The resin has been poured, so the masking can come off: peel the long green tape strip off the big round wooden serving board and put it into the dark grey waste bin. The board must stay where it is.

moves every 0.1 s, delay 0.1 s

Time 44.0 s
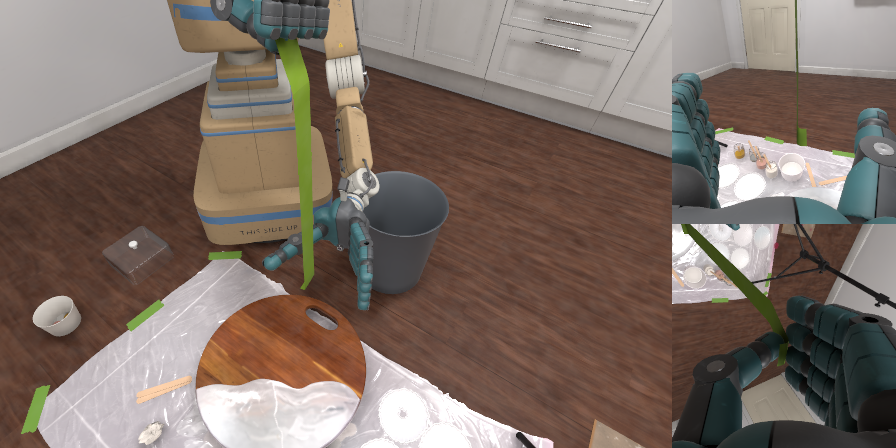C546 R487533356539577450578443473000t500487682i543513683m514513683r486513683l457513683e417531440 L493644358467500406406500533156t500597680i543407683m514407683r486407683l457407683e507611497

Rt500503497
Rt500497497
Rt500492498i500499500m500499500r500499500l500499500 Lt500501499i500499499m500499499r500499499l500499499
Rt500492497 Lt500505496i500501499m500501499r500501499l500501499
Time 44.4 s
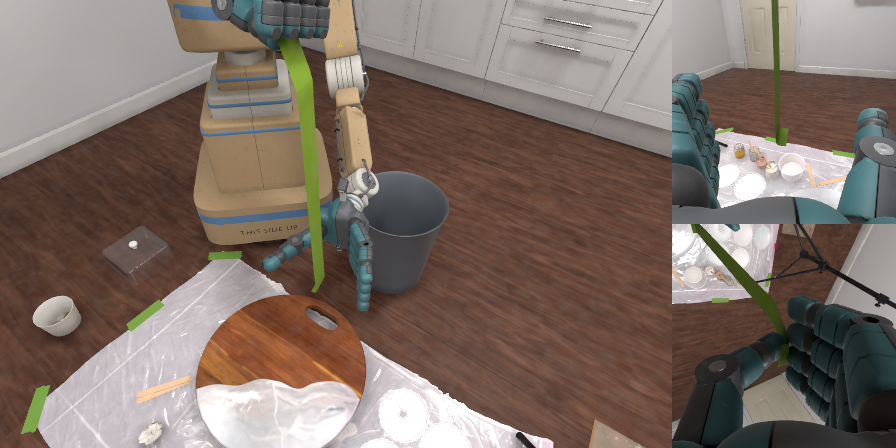C546 R487533356539577450578443473000t500488680i543514684m514514684r486514684l457514684e417531440 L493644358467500406406500533156t500597680i543407683m514407683r486407683l457407683e506611497

Rt500492497 Lt500488505i500515505m500515505r500515505l500515505
Rt500494498 Lt500475509i500515505m500515505r500515505l500515505
Rt500497501 Lt500475508i500515504m500515504r500515504l500515504
Rt500502503 Lt500474507i500515504m500515504r500515504l500515504
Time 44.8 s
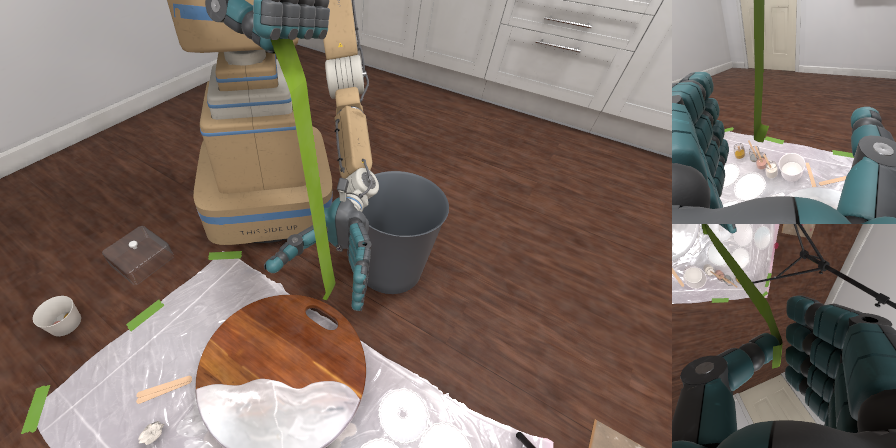C546 R487533356539577450578443473006t500481678i543513683m514513683r486513683l457513683e417531440 L493644358467500406406500533140t500585685i543419687m514419687r486419687l457419687e506611497

Rt500508503 Lt500474505i500515503m500515503r500515503l500515503
Lt500474503i500515502m500515502r500515502l500515502
Rt500508502 Lt500474502i500515502m500515502r500515502l500515502
Rt500509501 Lt500474500i500515501m500515501r500515501l500515501
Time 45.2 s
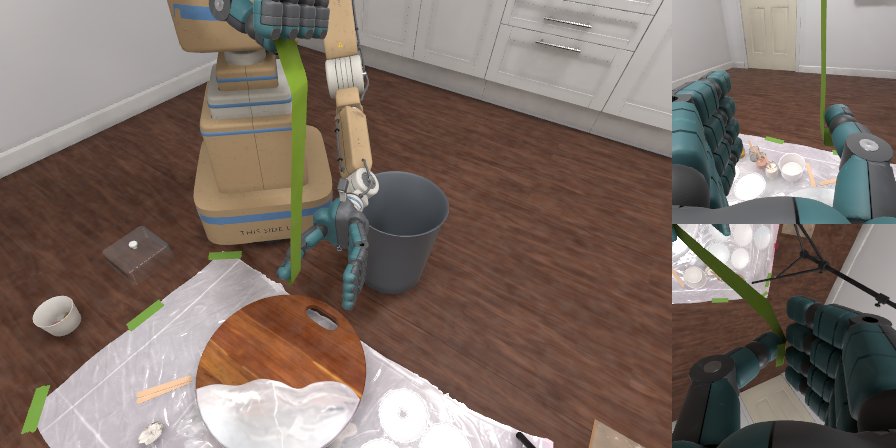C546 R487533356539577450578443473001t500486681i543513683m514513683r486513683l457513683e417531440 L493644358467500406406500533095t500558690i543436690m514436690r486436690l457436690e506611497

Rt500506500 Lt500474499i500515501m500515501r500515501l500515501
Rt500503499 Lt500479497i500515500m500515500r500515500l500515500
Rt500499497 Lt500484496i500515499m500515499r500515499l500515499
Rt500492498 Lt500488496i500498498m500498498r500498498l500498498
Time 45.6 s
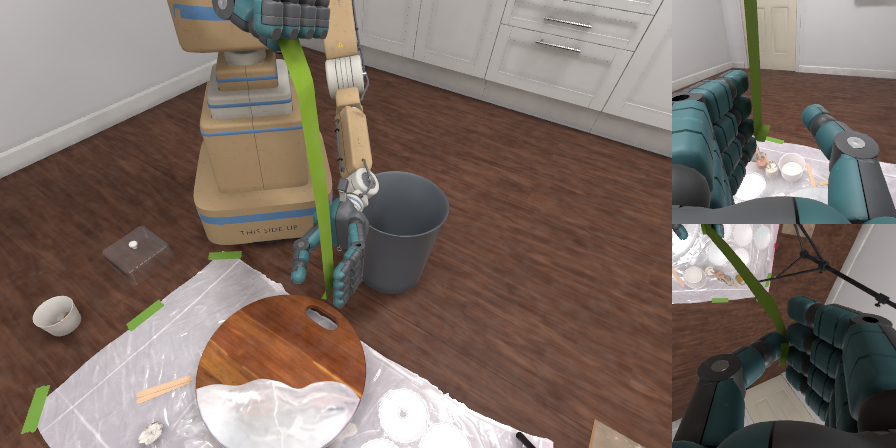C546 R487533356539577450578443473000t500489682i543514684m514514684r486514684l457514684e417531440 L493644358467500406406500533052t500532689i543455691m514455691r486455691l457455691e506611497

Rt500492498i500499499m500499499r500499499l500499499 Lt500489495i500512498m500512498r500512498l500512498
Rt500492497 Lt500489495i500515498m500515498r500515498l500515498
Rt500493498 Lt500490495i500515498m500515498r500515498l500515498
Rt500497498i500501500m500501500r500501500l500501500 Lt500490495i500515497m500515497r500515497l500515497
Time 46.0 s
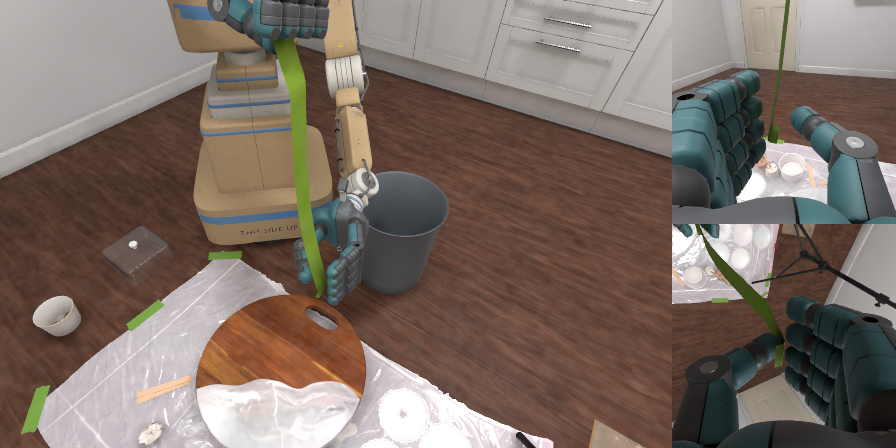C546 R487533356539577450578443473005t500482679i543513683m514513683r486513683l457513683e417531440 L493644358467500406406500533026t500520684i543468689m514468689r486468689l457468689e506611497

Rt500502501 Lt500492495i500515496m500515496r500515496l500515496
Rt500507503 Li500514496m500514496r500514496l500514496
Rt500508503 Li500512496m500512496r500512496l500512496
Rt500508502 Li500509496m500509496r500509496l500509496
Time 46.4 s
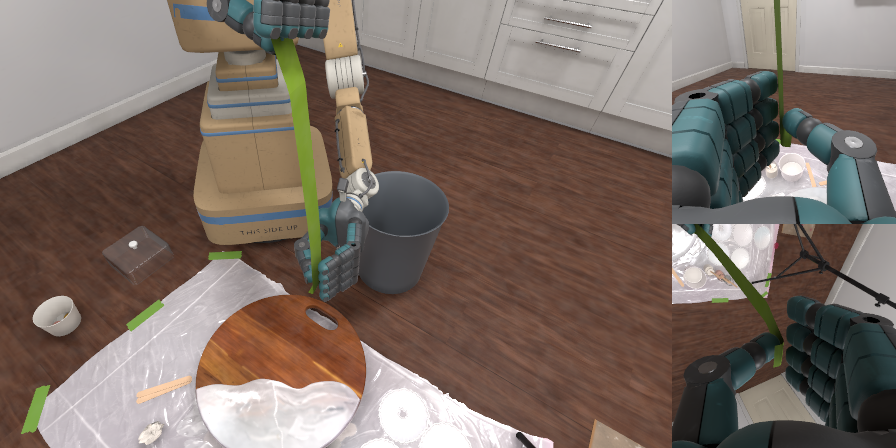C546 R487533356539577450578443473004t500483680i543513683m514513683r486513683l457513683e417531440 L493644358467500406406500533001t500512679i543485685m514485685r486485685l457485685e506611497

Rt500509501 Li500507496m500507496r500507496l500507496
Lt500498499i500508496m500508496r500508496l500508496
Rt500504499i500499501m500499501r500499501l500499501 Lt500496498i500510495m500510495r500510495l500510495
Rt500500497 Lt500493498i500511495m500511495r500511495l500511495
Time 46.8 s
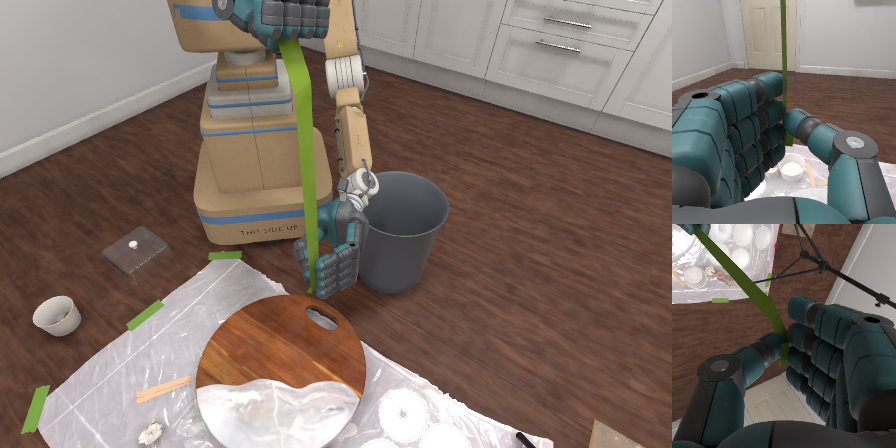C546 R487533356539577450578443473000t500489682i543514683m514514683r486514683l457514683e417531440 L493644358467500406406500533000t500514680i543491682m514491682r486491682l457491682e506611497

Rt500493498i500497501m500497501r500497501l500497501 Lt500490497i500512494m500512494r500512494l500512494
Rt500492498i500497500m500497500r500497500l500497500 L501494501499500498500t500487496r500512494
Rt500492497i500498499m500498499r500498499l500498499 L503491500498500496500t500483494
Rt500493497i500500499m500500499r500500499l500500499 L506486499498500493500
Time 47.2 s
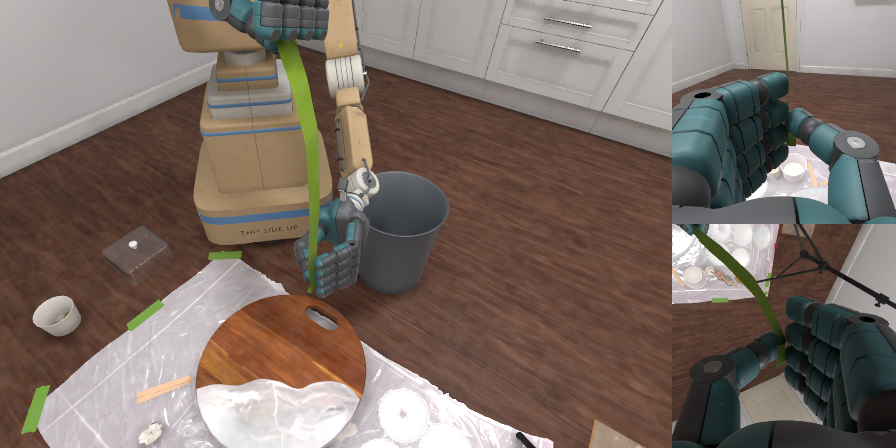C546 R487533356539577450578443473002t500483680i543512684m514512684r486512684l457512684e417531440 L494643358467500405406503533000t500515680i543494680m514494681r486494681l457494680e507611497

Rt500496498i500501499m500501499r500501499l500501499 L508483498497500490500
Rt500501500i500502500m500502500r500502500l500502500 L510479498495500487500
Rt500507502 L512476497494500484500t500494497i500499500m500499500r500499500l500499500
Rt500508502 L514471496494500481500t500490496
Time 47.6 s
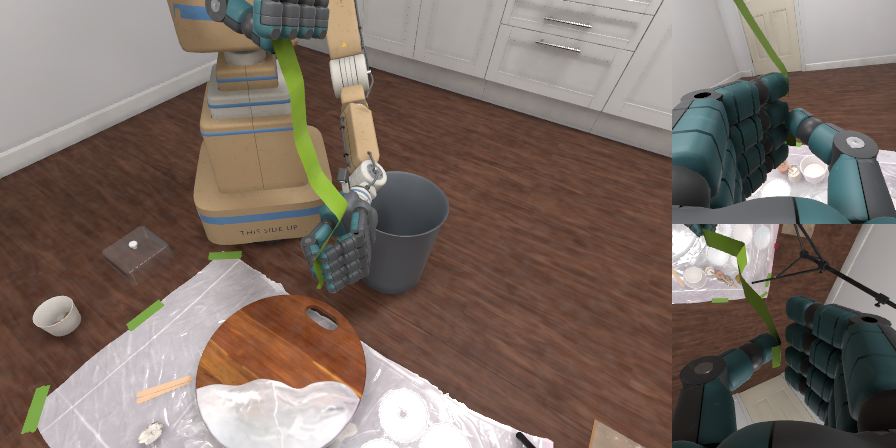C546 R487533356539577450578443473006t500481678i543513683m514513683r486513683l457513683e417531440 L498637357467500405407520532000t500515680i543494681m514494681r486494681l457494681e509611498

Rt500508502 L516468495493500478500t500487494i500499500m500499500r500499500l500499500
Rt500508502 L517466495492500477500t500485493i500501499m500501499r500501499
Rt500507502 L517466495491500476500t500483492i500504499m500504499r500504499l500504499
Rt500504501 L515466495491500476500t500483492i500507498m500507498r500507498l500507498
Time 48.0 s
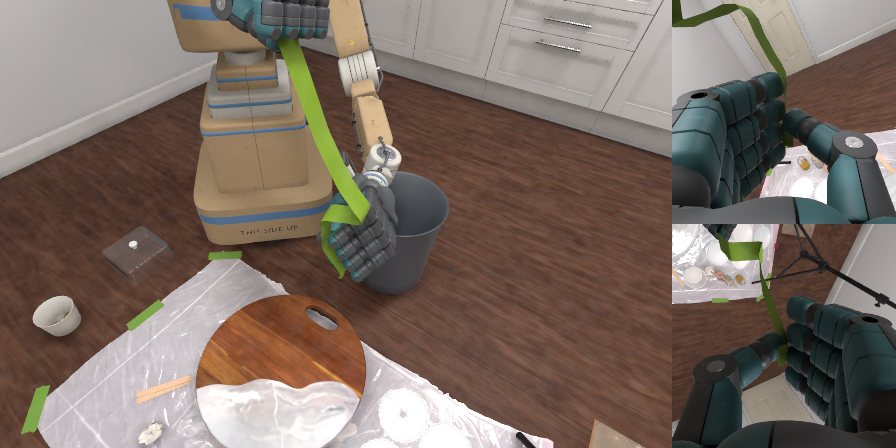C546 R487533356539577450578443473000t500489681i543513684m514513684r486513684l457513684e417531440 L505624354467500406420553528000t500512679i543490681m514490681r486490681l457490681e515609498

Rt500500499 L515466496491500476500
Rt500496498 L514466496491500476500
Rt500492498i500498499m500498499r500498499l500498499 L513466496492500476500t500499500i500504498m500504498r500504498l500504498
Rt500492498r500497499 L512466497492499476500t500498500i500507497m500507497r500507497l500506497
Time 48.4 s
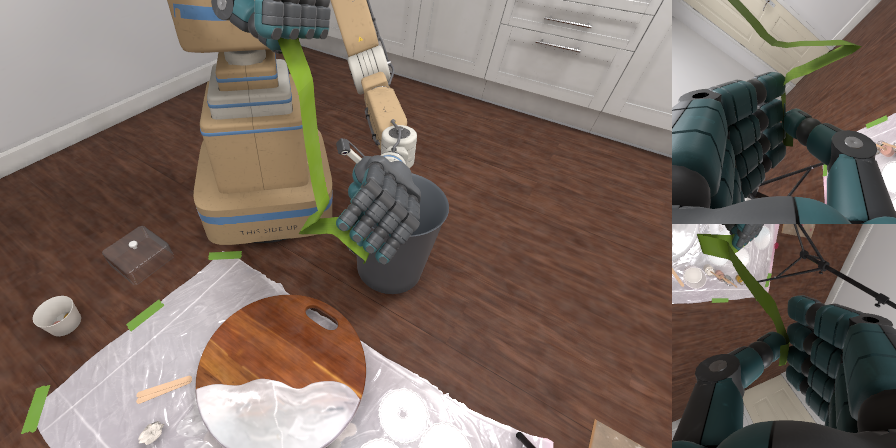C546 R487533356539577450578443473000t500488681i543514684m514514684r486514684l457514684e417531440 L512610351467500406446582519000t500512679i543491682m514491682r486491682l457491682e522606497

Rt500492497r500499499 L511466497491499476500t500496498i500509495m500509495r500509495l500509495
Ri500501500m500501500l500501500 L510467497491500476500t500493497i500510495m500510495r500510495l500510495
Rt500497498i500501500m500501500r500501500l500501500 L510466498491500475500t500490496i500510495m500510495r500510495l500510495
Rt500502501 L508466498491500475500t500486494
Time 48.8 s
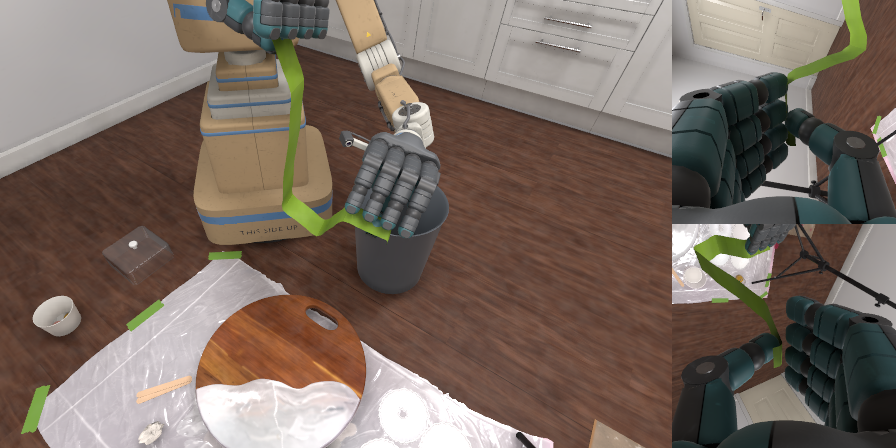C546 R487533356539577450578443473006t500481678i543513683m514513683r486513683l457513683e417531440 L518597349467500406480598507000t500515680i543494680m514494680r486494680l457494680e528602495

Rt500508502 L506466499491500475500
L505467499491500475500
Rt500508502 L504467499491500476500
Rt500508502 L503469500492500478500t500495498i500499500m500499500r500499500l500499500
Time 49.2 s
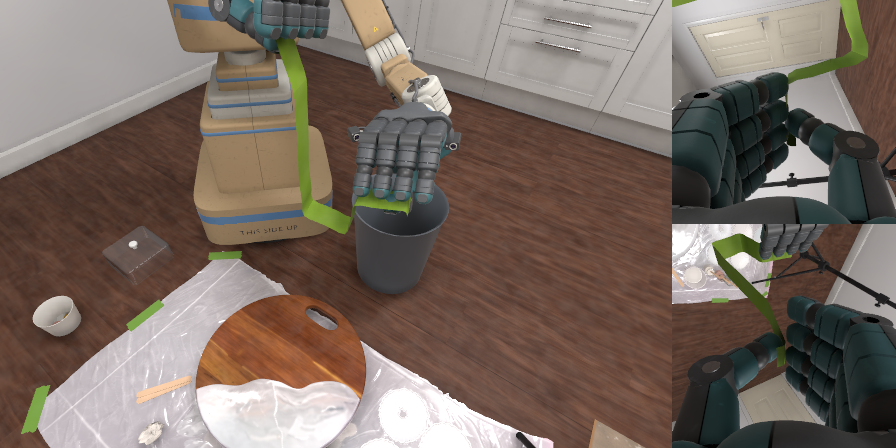C546 R487533356539577450578443473001t500487680i543513683m514513683r486513683l457513683e417531440 L521581348467500406523597492000t500515680i543494680m514494680r486494680l457494680e535597492

L501473501493500480500t500492497i500499501m500499501r500499501l500499501
Rt500503501i500500501m500500501r500499501l500500501 L500477501494499483500t500488496
Rt500499500i500498501m500498501l500498501 L499480501495499486500t500485494i500501500m500501500r500501500
Rt500494497i500497500m500497500r500497500l500497500 L499485501496500490500t500483493i500504499m500504499r500504499l500503499
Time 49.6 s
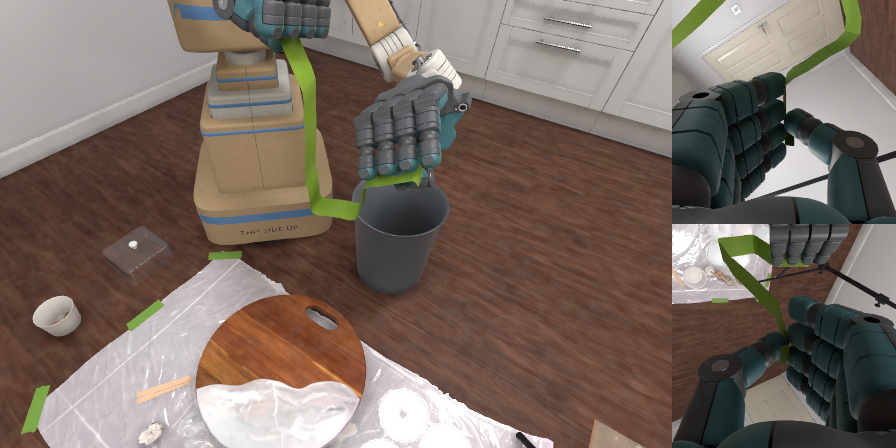C546 R487533356539577450578443473000t500490682i543515684m514515684r486515684l457515684e417531440 L522573348467500405546587484000t500513680i543491682m514491682r486491682l457491682e537594491

Rt500492498i500496499m500496499r500496499l500496499 L499488501497500493500t500482492i500506497m500506497r500506497l500506497
Rt500492497 L499492502498500496500
Rt500492497i500499499m500499499r500499499l500499499
Rt500495498i500501500m500501500r500501500l500501500 Lt500498499i500504498m500504498r500504498l500504498
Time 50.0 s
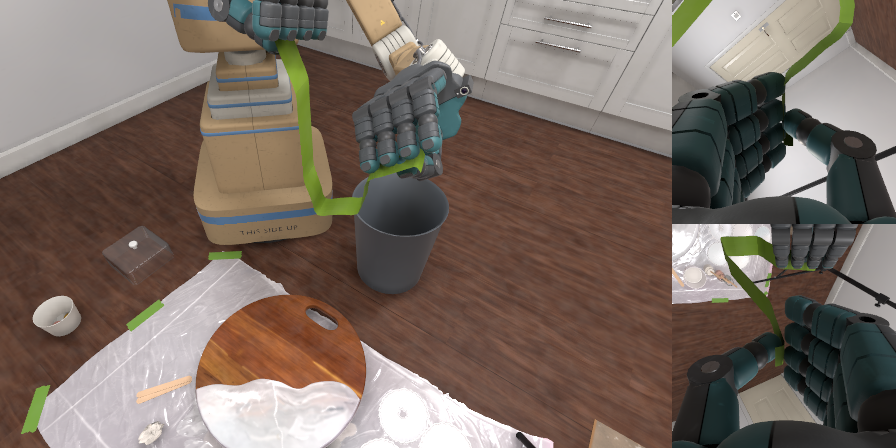C546 R487533356539577450578443473003t500482679i543511683m514511683r486511683l457511683e417531440 L522569348467500406554582481000t500512679i543491682m514491682r486491682l457491682e538593490

Rt500499499i500502500m500502500r500502500l500502500 Lt500498498i500507497m500507497r500507497l500507497
Rt500499502i500506500m500506500r500506500l500506500 Lt500496497i500509496m500509496r500509496l500509496
Rt500493502i500511500m500511500r500511500l500511500 Lt500493496i500510495m500510495r500511495l500510495
Rt500485502i500515500m500515500r500515500l500515500 Lt500490495i500510495m500510495r500511495l500510495
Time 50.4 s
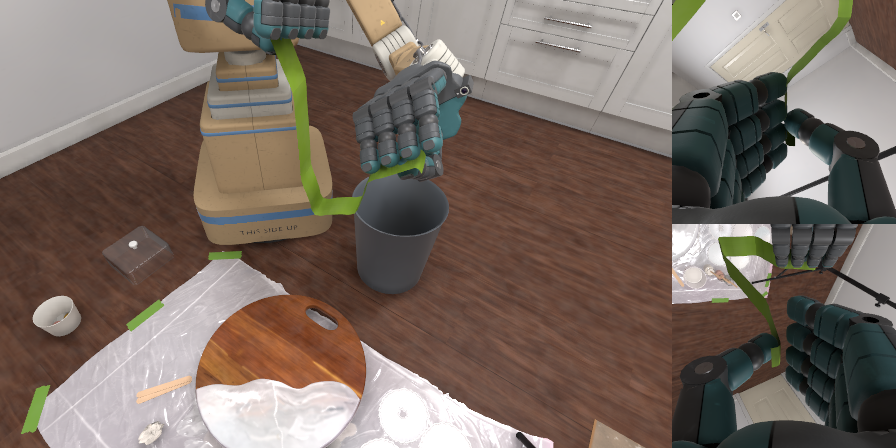C546 R487533356539577450578443473009t500480679i543515683m514515683r486515683l457515683e417531440 L522569348467499406554582481000t500515680i543493681m514493681r486493681l457493681e538593490

Rt500478501i500516500m500516500r500516500l500516500 Lt500486494i500510495m500510495r500510495
Rt500472500i500517500m500517500r500517500l500517500
Rt500469498i500519500m500519500r500519500l500519500
Rt500467497i500519500m500519500r500519500l500519500
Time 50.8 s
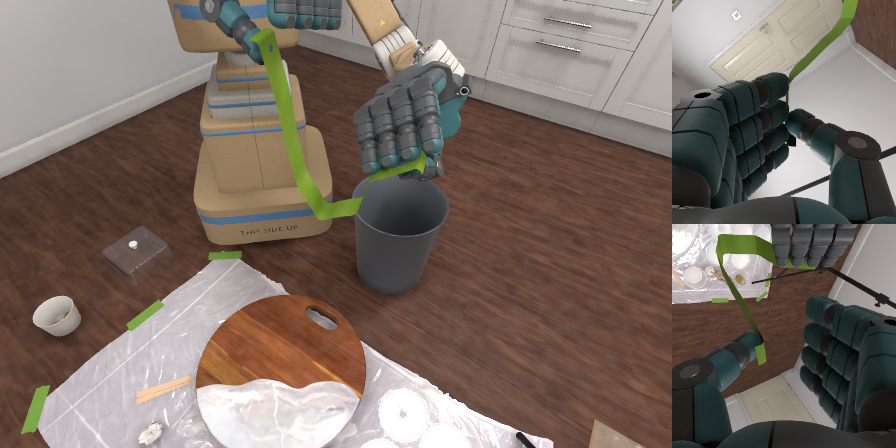C546 R487533356539577450578443473051t500458681i543535684m514535684r486535684l457535684e417531440 L522569348467499406554582481000t500515679i543494680m514494680r486494680l457494680e538593490

Rt500467495i500519500m500519500r500519500l500519500
Rt500468494i500519500m500519500r500519500l500519500
Rt500470494i500519500m500519500r500519500l500519500
Rt500472494i500519500m500519500r500519500l500519500
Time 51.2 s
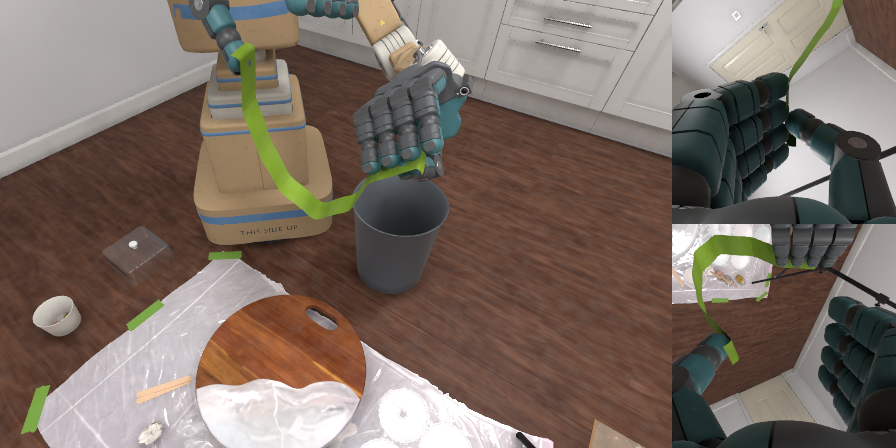C546 R487533356539577450578443473109t500423677i543558684m514558684r486558684l457558684e417531440 L522569348467499406554582481000t500515679i543494680m514494680r486494680l457494680e538593490

Rt500474495i500517500m500517500r500517500l500517500
R498498502t500477495i500513500m500513500r500513500l500513500
Rt500481495i500518499m500518499r500518499l500518499
R498499502t500490498i500517499m500517499r500517499l500517499
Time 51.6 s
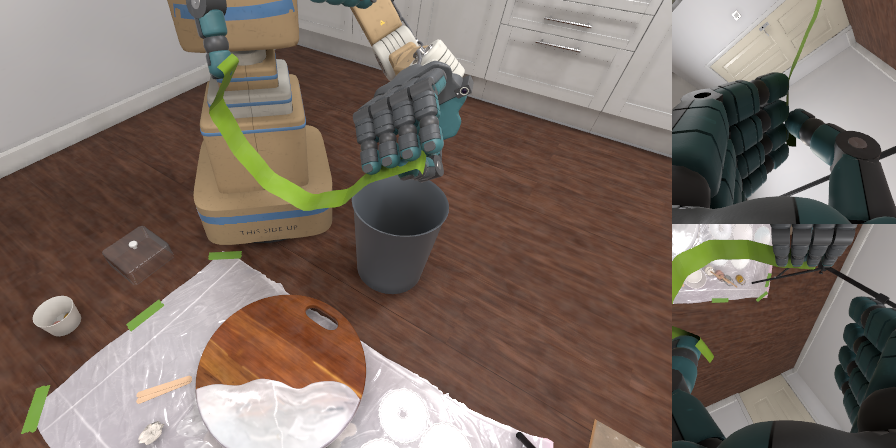C546 R487533356539577450578443473156t500394671i543578684m514578684r486578684l457578684e417531440 L522569348467499406554582481000t500515679i543494680m514494680r486494680l457494680e538593490

R498499502t500500503
Rt500507506i500505500m500505500r500505500l500505500
Rt500514509
R498498502499500499500t500515509
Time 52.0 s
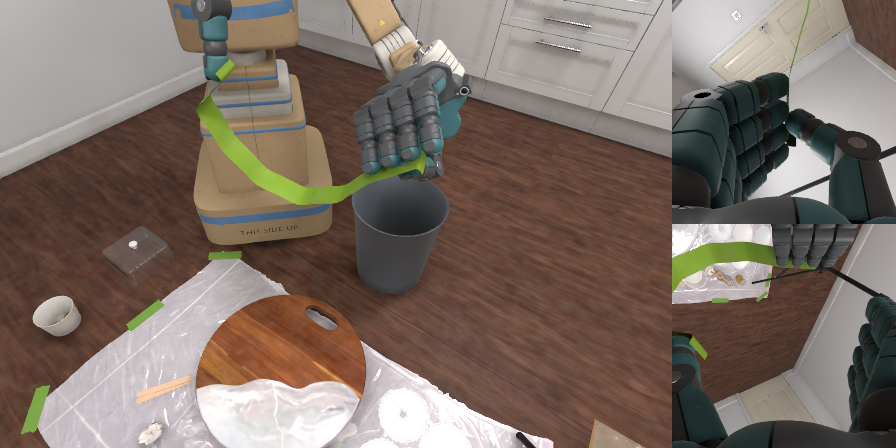C546 R487533357539577450578443473156t500391673i543593683m514593683r486593683l457593683e417531440 L522569348467499406554582481000t500515679i543494680m514494680r486494680l457494680e538593490

R497499502499500498500t500515508
R496502502499500496500t500512507
R495505503498500494500t500510505
R494508503497500491500 L498496501
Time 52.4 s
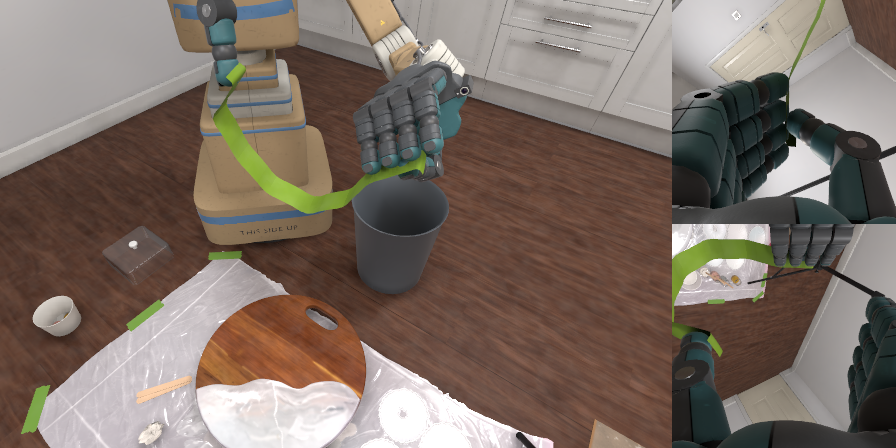C546 R485534357543574448574438474156t500407682i543593683m514593683r486593683l457593683e415538439 L522569348467500406554582481000t500515679i543494680m514494680r486494680l457494680e538593490

R492510504496500489500t500504502 L499494501
R490513504495500487500t500501501 L499491501500500499500
R489516505495500486500t500499500 L498489502
R488519505495500485500t500498499 L498487502
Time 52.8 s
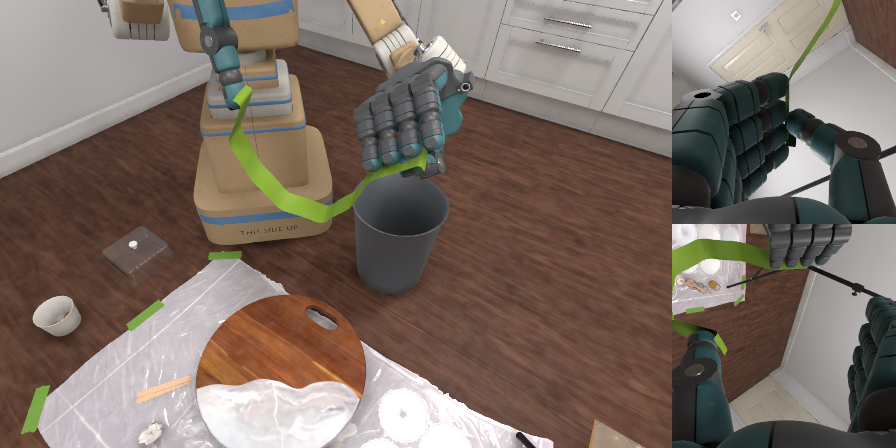C546 R483539358554562444562425478156t500409683i543593683m514593683r486593683l457593683e410553440 L522567348467500406555582481000t500515679i543494680m514494680r486494680l457494680e538592490

R488522505494499484500t500497498 L499485502t500495499i500499500m500499500r500499500l500499500
R487526505494499484500t500496498 L499483501t500491499i500498501m500498501r500498501l500498501
R486529506494499484500t500496498 L498483501t500487498i500498501l500498501
R486531506494500483500t500496498 L497482502t500487498
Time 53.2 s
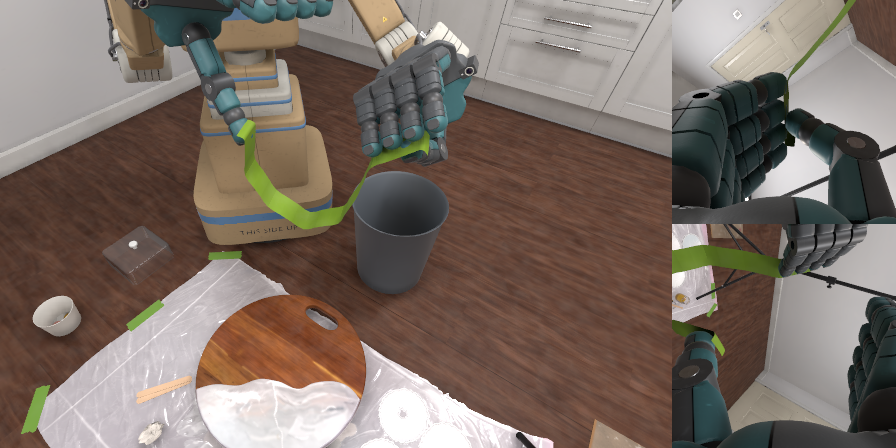C546 R477549360568542439542411485156t500407682i543593683m514593683r486593683l457593683e402577447 L522562348467500405555582481000t500514680i543492681m514492681r486492681l457492681e540590489

R486534505494500484500t500496498 L494480503t500485496i500503499m500503499r500503499l500503499
R487536505494500485500 L490479505499500499500t500485494i500507497m500507497r500507497l500507497
R489538505495499486500t500497499 L484479507499500498500
R491540504495499487500 L479479508500501497500
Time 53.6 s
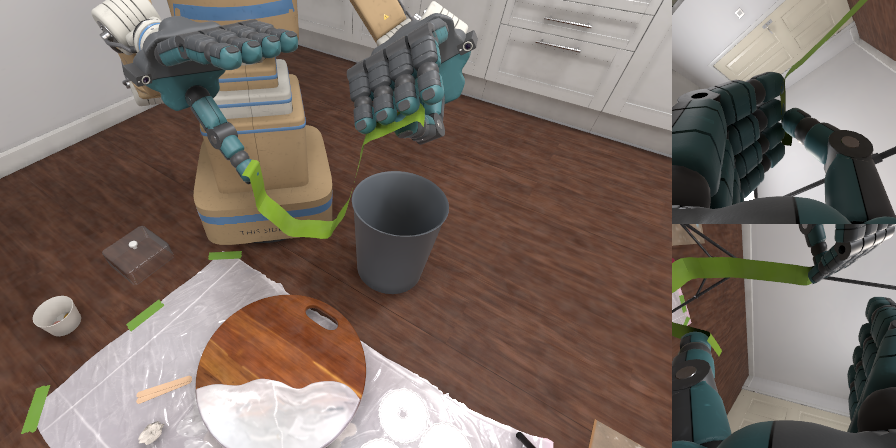C546 R472564362575519437519402494156t500403680i543593683m514593683r486593683l457593683e394598463 L519554349468500405556581481000t500511681i543490682m514490682r486490682l457490682e540588487

R493541503496500489500 L475478509499501497500t500500496i500506497m500506497r500506497l500506497
R496541502497500492500 L474479510499501497500t500502497i500509496m500509496r500509496l500509496
R499540501498500494500t500501500 L473480511499501497500t500503496i500511494m500511494r500512494l500511494
R501540500499500496500 L473479510499500497500t500498495i500511494m500511494r500511494l500511494
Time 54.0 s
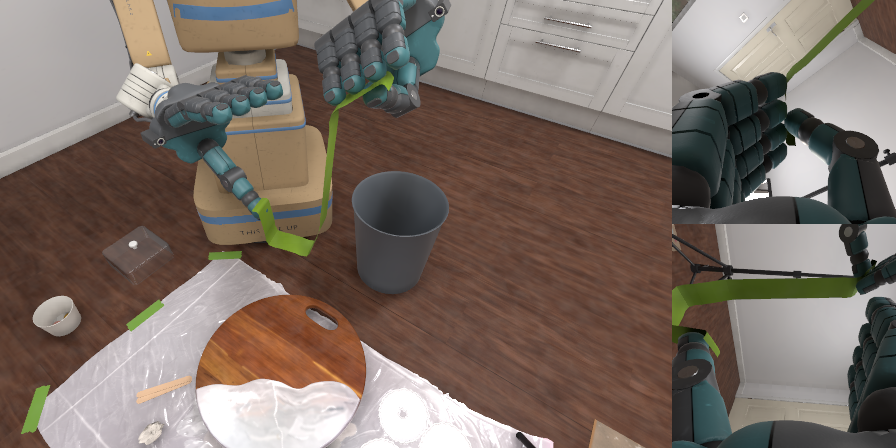C546 R470583363577504436504400499156t500401679i543593683m514593683r486593683l457593683e391609477 L509545353467500406559578479000t500516680i543494681m514494681r486493681l457494680e538589486

R502539500t500501501 L475479509499500496500t500491495l500509496
R502537500 L478480508499501496500t500483494i500505498m500505498r500505498l500505498
R501536501t500501501 L484482507499501496500
R500536501 L489482505498501496500i500494504m500494504r500494504l500494504
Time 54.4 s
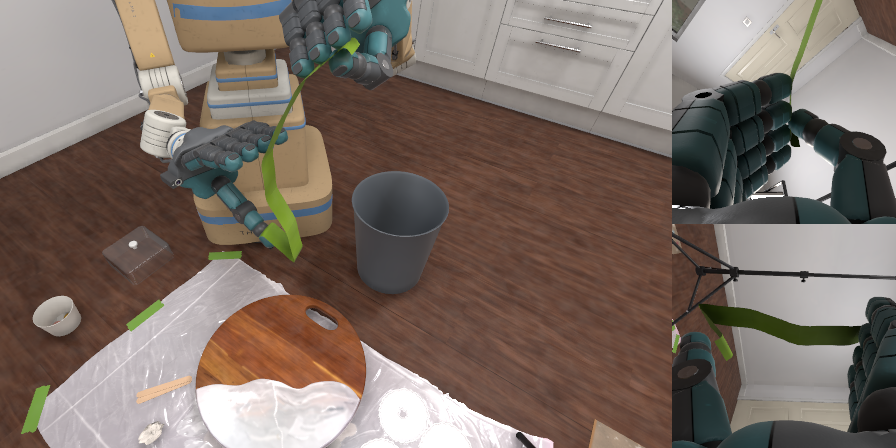C546 R470601362577501436501400500156t500403680i543593683m514593683r486593683l457593683e391611481 L499538356467500406563574478000t500518679i543497679m514497679r486497679l457497679e533589482

R500533501 L494484503498500497500i500491504m500491504r500492504l500491504
R499531501 L497486502499500497500i500491504m500491504r500491504l500490504
R496529502 L498488501499500496500l500495502
R492526503 L499490501498500496500i500503499m500503499r500503499l500503499
